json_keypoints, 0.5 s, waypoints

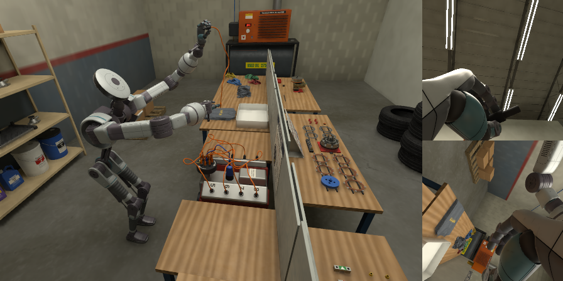R 761 360 440, 60 78 -20, -80 60 -5, 38, tips 21 30 153, 34 87 155, 9 88 154. L 729 345 1007, 68 -69 26, 18 -18 -97, 12, tips 22 -42 152, 34 -76 154, 9 -73 154. Base. Camera 1005 -1361 1148, -15 84 -52, 99 15 -4
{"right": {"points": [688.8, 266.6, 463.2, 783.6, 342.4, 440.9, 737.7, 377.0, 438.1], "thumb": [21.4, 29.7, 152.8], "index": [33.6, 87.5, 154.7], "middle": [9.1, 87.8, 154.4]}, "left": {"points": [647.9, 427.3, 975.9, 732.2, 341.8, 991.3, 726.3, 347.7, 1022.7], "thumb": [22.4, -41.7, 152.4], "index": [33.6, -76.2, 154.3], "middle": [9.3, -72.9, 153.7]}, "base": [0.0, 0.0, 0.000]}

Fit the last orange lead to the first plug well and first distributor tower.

{"right": {"points": [720.1, 290.8, 456.0, 814.0, 368.4, 433.5, 764.4, 403.6, 430.4], "thumb": [20.9, 27.3, 153.3], "index": [33.5, 87.7, 155.0], "middle": [9.0, 88.7, 154.8]}, "left": {"points": [647.9, 427.9, 975.7, 731.0, 343.4, 997.1, 727.3, 347.1, 1016.4], "thumb": [25.8, -73.9, 139.0], "index": [30.9, -59.0, 148.2], "middle": [8.1, -59.2, 147.3]}}
